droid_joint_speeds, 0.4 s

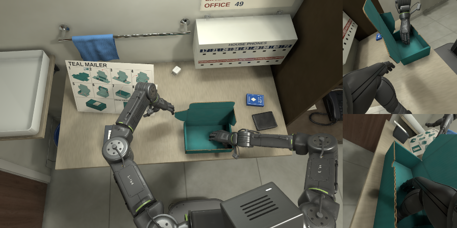R joints 67 38 -113 96 45 -24 28, 450 -81 816, -1 -4 -100, 54 84 -4, 81, tips 13 -7 103, 18 89 104, 3 89 105, -11 90 102, -23 87 86. L joints 74 33 -85 58 100 -76 -52, 569 216 953, -23 30 -93, -18 92 34, 81, tips 13 31 89, 18 -110 90, 3 -111 91, -10 -111 88, -26 -104 71. Torso joints 816. Base. Camera 110 182 2052, 39 -2 -92, -7 -100 -1

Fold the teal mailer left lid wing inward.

[0.00, 0.00, 0.00, 0.00, -0.01, 0.00, 0.00, 0.00, 0.000, 0.000, 0.000, 0.000, 0.000, 0.000, 0.000, 0.000, 0.000, 0.000, 0.000, 0.000, 0.000, 0.000, 0.000, 0.13, 0.36, -0.38, 0.76, 0.18, 0.30, 0.38, 0.00, 0.000, 0.000, 0.000, 0.000, 0.000, 0.000, 0.000, 0.000, 0.000, 0.000, 0.000, 0.000, 0.000, 0.000, 0.000, 0.001, 0.000, 0.000, 0.000]
